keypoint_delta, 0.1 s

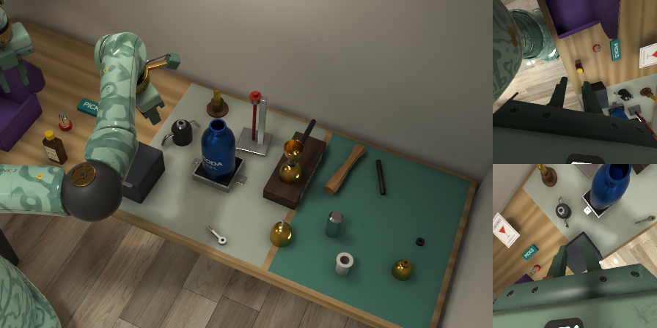R -183 986 851, 13 97 19, 60 8 -79, 30. L -457 931 881, 0 100 0, 83 0 55, 29. Base. Camera 1188, 2 81 59, 100 -2 0

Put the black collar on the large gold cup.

R504497501517501491517494491 L500500500500499500500499500
